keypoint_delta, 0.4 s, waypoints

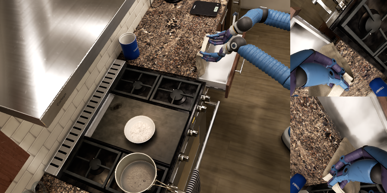R 203 1211 1339, -98 8 20, 9 100 3, 0, tips 14 36 144, 25 46 143, 6 48 144, -10 43 138. L 142 1216 1205, -89 7 45, -6 -100 3, 0, tips 14 -36 143, 23 -49 143, 6 -49 143, -11 -44 138. Camera 2310, -14 79 60, 99 17 0

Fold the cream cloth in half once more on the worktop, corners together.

R464520518501468496496468498t503526496i495487493m500489494r500499499 L464521515502463499497472502t502481497i498511496m500506497r500501500
